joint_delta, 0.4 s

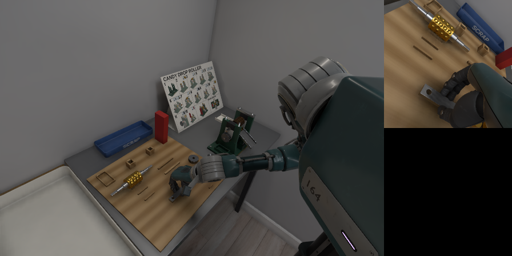R joints -41 16 10 122 -12 -59 58, 258 -335 28, 0 0 -100, 69 -73 0, 15, tips 15 33 124, 23 63 125, 6 63 125, -10 42 56, -22 42 51. Torso joints 845. Base. Camera 351 146 703, -18 -78 -60, -98 14 11

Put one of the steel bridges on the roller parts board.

R500498501494498509502501t500498500i500501500m500501500r500500500l500500500 B500500500
